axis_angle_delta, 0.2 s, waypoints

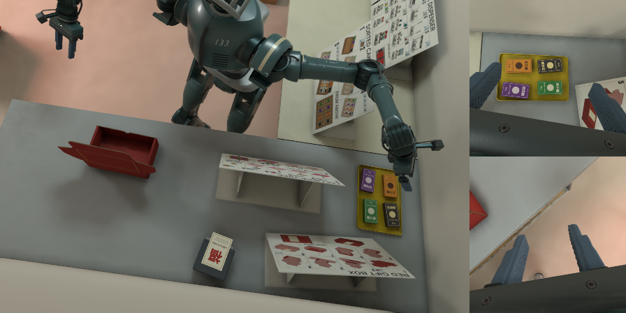R 408 -432 246, 50 0 -87, 0 -100 1, 50. L 88 778 354, -19 59 -79, 95 31 0, 109. Base. Camera 725 473 1313, -33 -15 -93, -60 80 8

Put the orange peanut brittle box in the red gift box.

right position: 0.0 0.0 0.0
left position: -0.1 0.1 -0.2
